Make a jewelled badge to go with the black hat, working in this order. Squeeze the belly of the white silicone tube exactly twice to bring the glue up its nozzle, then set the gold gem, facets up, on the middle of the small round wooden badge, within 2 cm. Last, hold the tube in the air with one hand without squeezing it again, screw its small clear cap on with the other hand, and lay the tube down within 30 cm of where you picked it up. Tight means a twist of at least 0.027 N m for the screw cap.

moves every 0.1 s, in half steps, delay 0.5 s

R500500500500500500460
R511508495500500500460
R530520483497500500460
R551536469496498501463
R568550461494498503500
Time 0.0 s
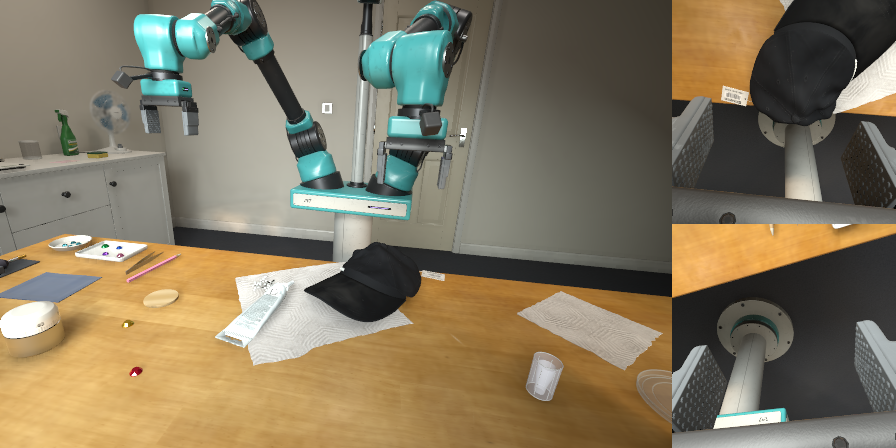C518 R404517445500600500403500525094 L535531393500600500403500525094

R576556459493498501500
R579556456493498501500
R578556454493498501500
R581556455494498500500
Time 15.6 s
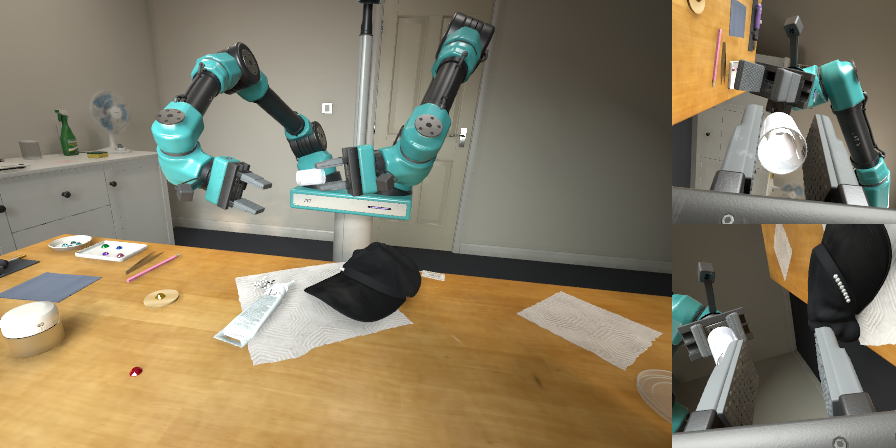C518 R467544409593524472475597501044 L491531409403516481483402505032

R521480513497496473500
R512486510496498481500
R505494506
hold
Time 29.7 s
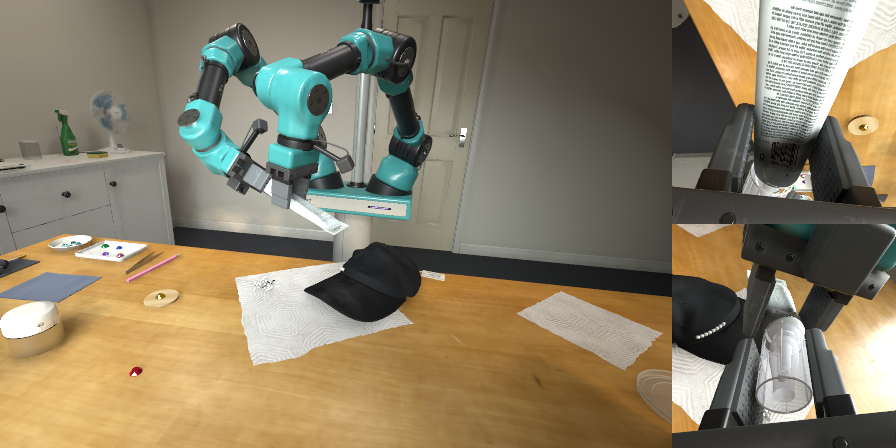C518 R470539411575526439456450425031 L478544405486598513450504413042

R500502500577526439500
R500502500577526439500
R501500501576524437500
R501500501576524437500
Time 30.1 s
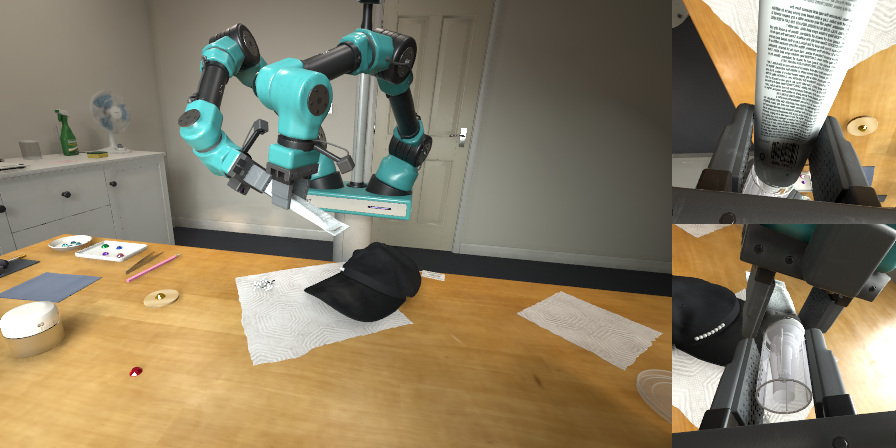C518 R470539410575526439450461423031 L478544404486598513451504413042

R501500501578526438500
R501500501580526436500
R501502501577524436500
R501502501576524437500
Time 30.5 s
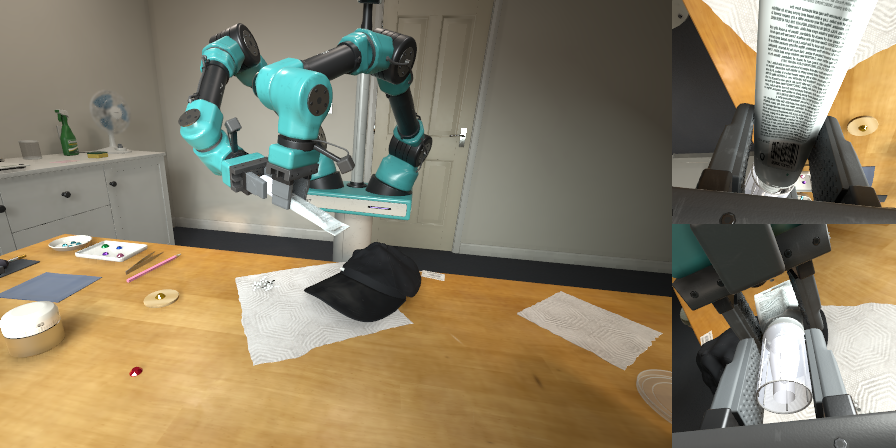C518 R470539410574526438433525430031 L478544405486598513450505413042

R501500501578526438500
R501500501580526436500
R501500501577524436500
R501500501576524437500
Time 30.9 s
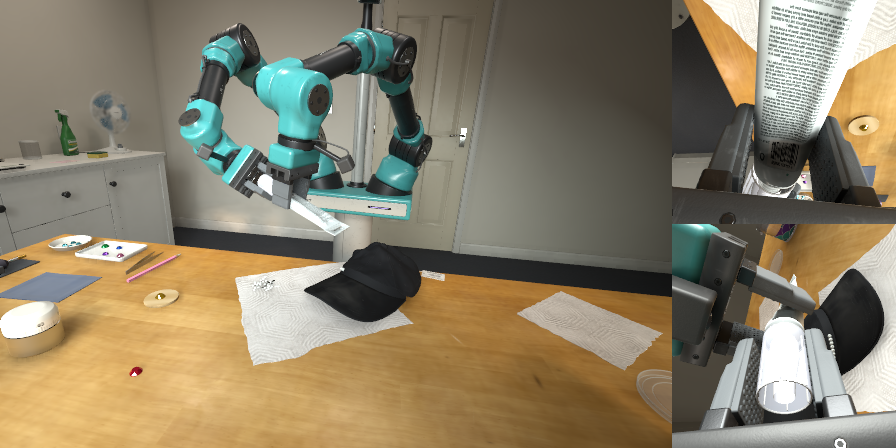C518 R470539410575526439456588483031 L478544405486598513450505413042

R501500501577526439500
R501500501578526438500 L500500500
R501500501577524436500
R499500501576524437500
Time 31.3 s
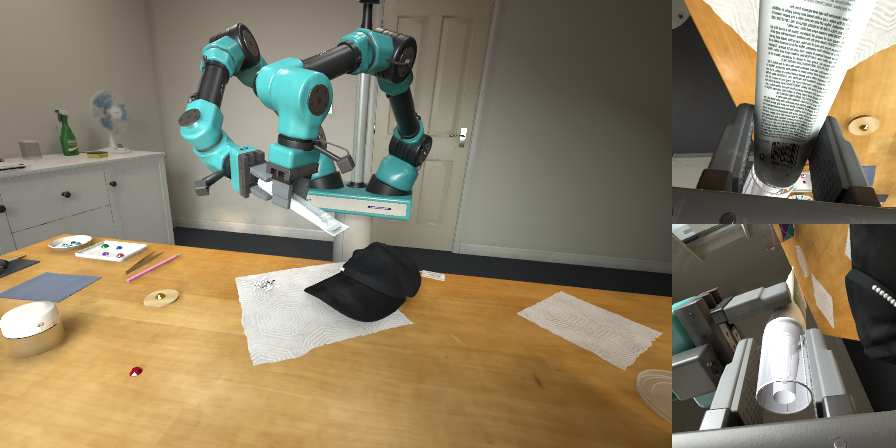C518 R470539410574526439498593536031 L478544405486598513450505413042

R499500501577526436500
R500500500578526438500
R500500500578524438500
R499500501578524438500
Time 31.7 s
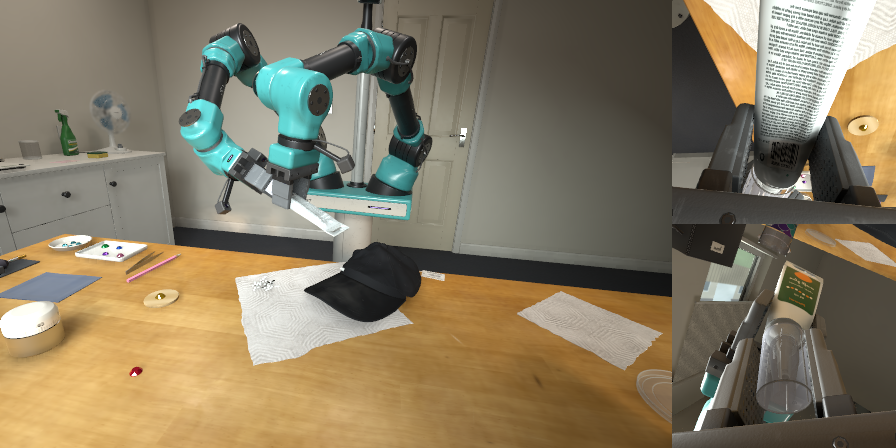C518 R470539410575526439550540577031 L478544405486598513451505413042

R499500501577524436500
R499500501576526437500
R499500501578526438500
R499500501578524438500
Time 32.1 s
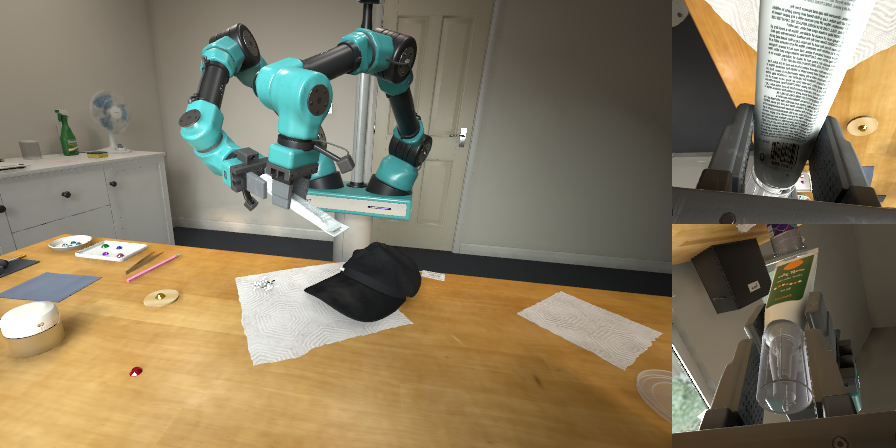C518 R470539410574526438567466566031 L478544405486598513451505413042

R499498501577526436500
R497500500577526436500
R497500500578526438500
R497500500558520454500
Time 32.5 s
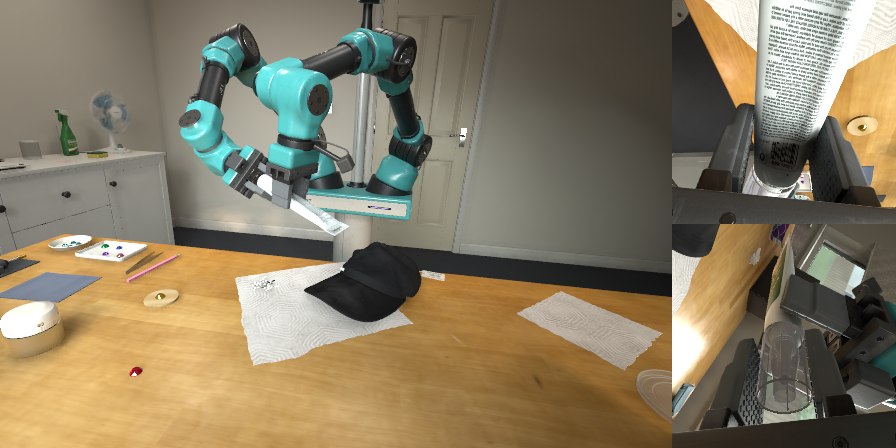C518 R470540410574526438549416524031 L478544405486598513451505413042

R499500501528510480500
R499500501507502496505
hold
hold
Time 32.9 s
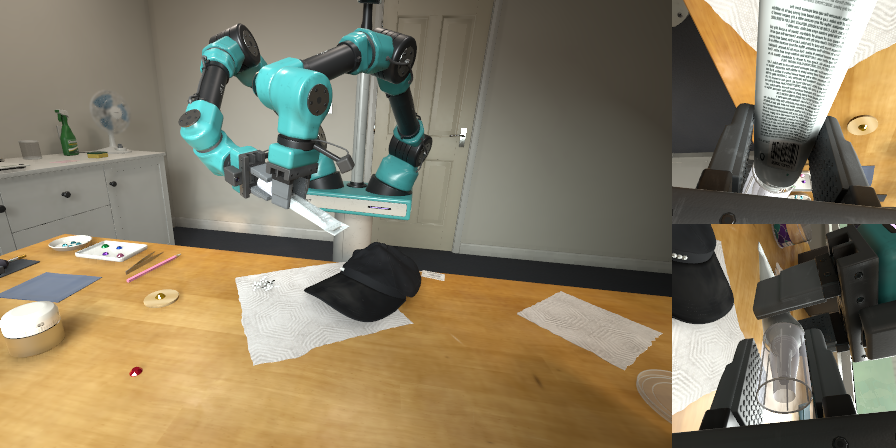C518 R470540410575526439503406465031 L478544405486598513451504413042

hold
R497500500499500501510
R497500500499500501509
hold
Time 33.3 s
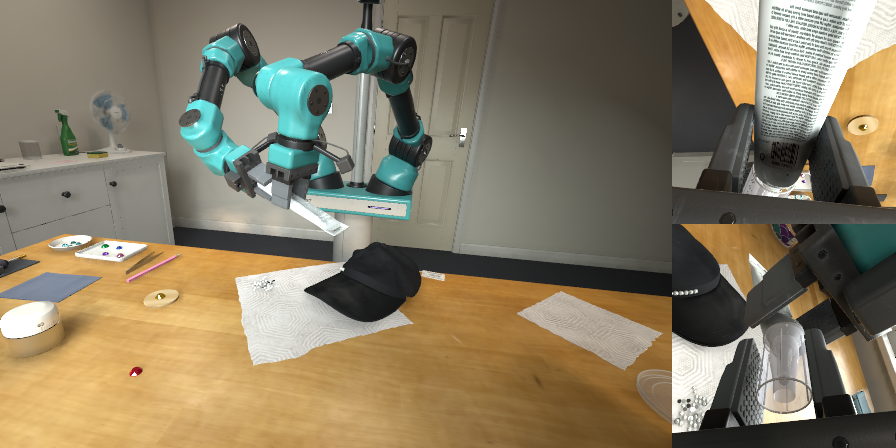C518 R470539410575526439486416447031 L478544405486598513451505413042

hold
R501500501493496507500
R501500501464488529500
R500500500436478552500
R500500500424474563500
R501500499423474564500
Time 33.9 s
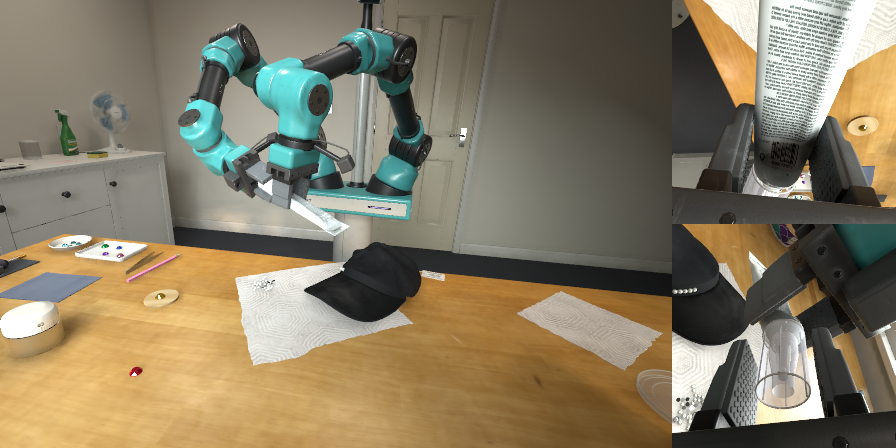C518 R470539410575526439486416448040 L478544405486598513450504413042

R500500500422474562500
R500500500420474564500
R500500500422474562500
R500500500423474564500
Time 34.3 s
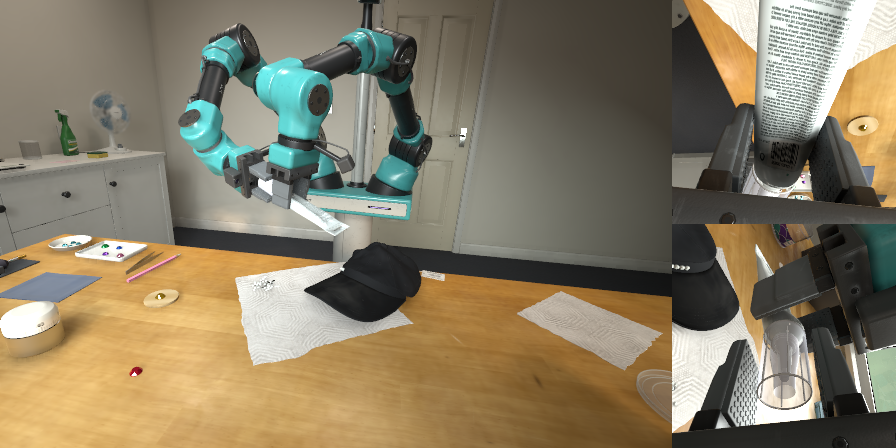C518 R470539410575526439516404478040 L478544405486598513450504413042

R500502500421474565500
R501500499422474562500
R501500499422474562500
R500500500423474564500
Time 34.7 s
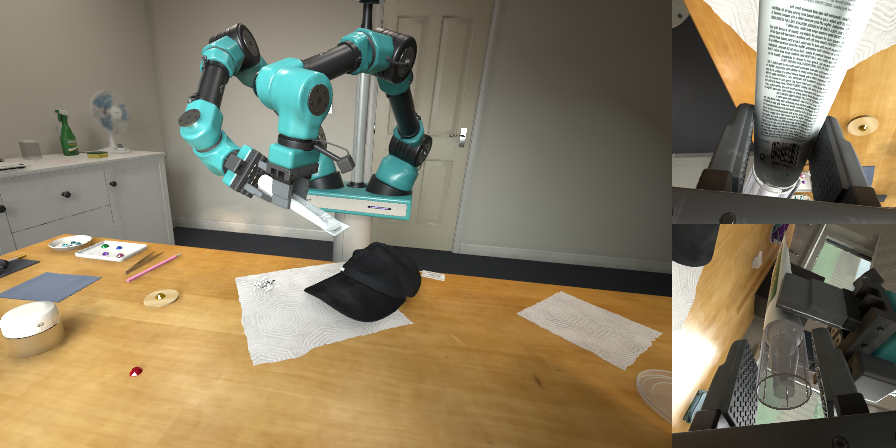C518 R470539410575526439557427538040 L478544405486598513450504413042

R500500500423474564500
R500500500421472565500
R500500500422472562500
R500500500422474562500
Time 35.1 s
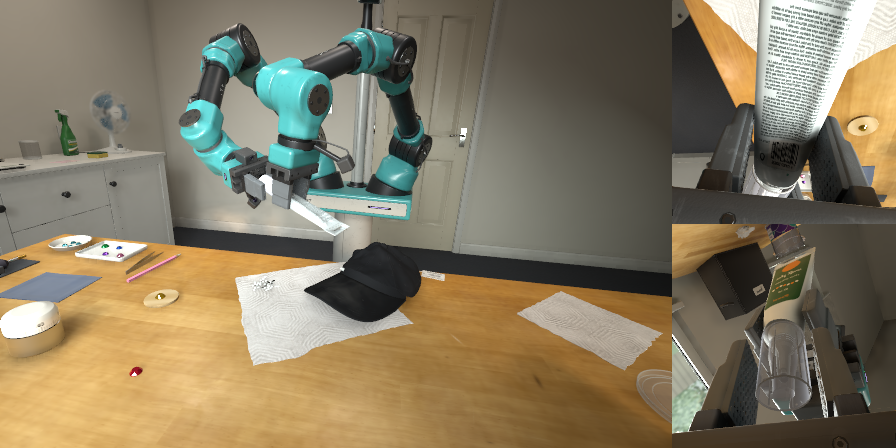C518 R470539410575526439565494576040 L478544405486598513451504413042

R500500500423474564500
R500500500423474564500
R500500500422474562500
R500502500422474562500
